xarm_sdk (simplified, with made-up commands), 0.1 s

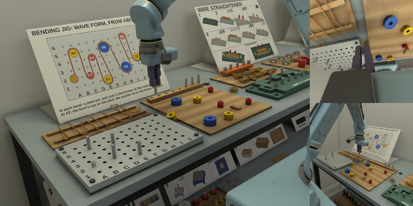R 535 129 106, -1 0 -100, 2 -100 0, 7. Camera -156 589 368, 78 -51 -37, -57 -82 -6
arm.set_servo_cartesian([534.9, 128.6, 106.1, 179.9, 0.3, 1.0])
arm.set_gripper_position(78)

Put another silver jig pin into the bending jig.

arm.set_servo_cartesian([507.8, 177.7, 105.8, 179.9, 0.4, 1.3])
arm.set_gripper_position(0)
